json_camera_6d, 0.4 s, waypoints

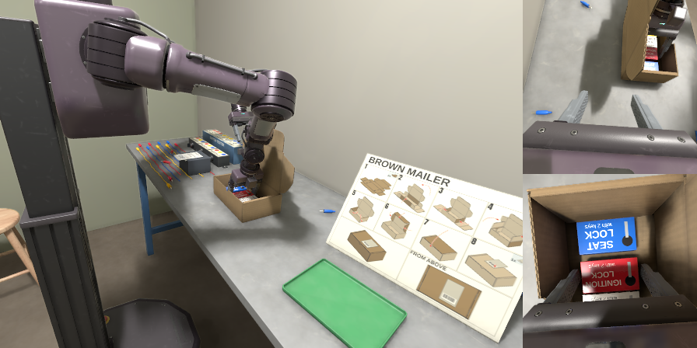R -75 80 1044, -25 74 62, 85 -15 51, 96. L -65 -158 1207, 25 95 -17, -85 13 -51, 68. Base. Camera 1303, 7 -92 -38
{"right": {"position": [-0.075, 0.080, 1.044], "rotation": [-0.472, -0.651, 0.594, 0.847, -0.147, 0.511], "gripper": 0.096}, "left": {"position": [-0.065, -0.158, 1.207], "rotation": [0.465, -0.276, -0.841, -0.848, 0.132, -0.513], "gripper": 0.068}, "base": [0.000, 0.000, 0.000]}

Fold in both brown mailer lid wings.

{"right": {"position": [-0.076, 0.077, 1.044], "rotation": [-0.473, -0.650, 0.596, 0.846, -0.145, 0.514], "gripper": 0.096}, "left": {"position": [-0.065, -0.159, 1.207], "rotation": [0.466, -0.275, -0.841, -0.848, 0.132, -0.513], "gripper": 0.068}, "base": [0.000, 0.000, 0.000]}
